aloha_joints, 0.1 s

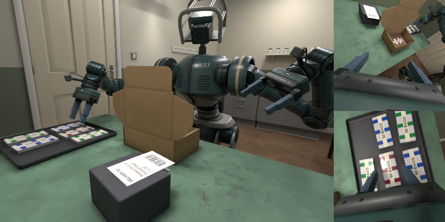R joints 65 47 -51 100 -124 91 40, 567 -263 869, 46 0 -89, 1 -100 1, 65. L joints -20 58 57 129 -67 85 -9, 332 330 978, 51 -65 -56, -65 -72 24, 110. Torso joints 258. Base. Camera 913 427 1070, -78 -57 -24, -59 81 2
[-0.353, 1.018, 1.001, 2.243, -1.161, 1.480, -0.165, 1.00, 1.126, 0.820, -0.897, 1.745, -2.156, 1.590, 0.695, 0.59, 0.258, 0.000, 0.000, 0.000]

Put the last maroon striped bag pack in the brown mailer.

[-0.353, 1.018, 1.001, 2.243, -1.161, 1.481, -0.165, 1.00, 1.090, 0.816, -0.917, 1.738, -2.188, 1.548, 0.692, 0.59, 0.258, 0.000, 0.000, 0.000]
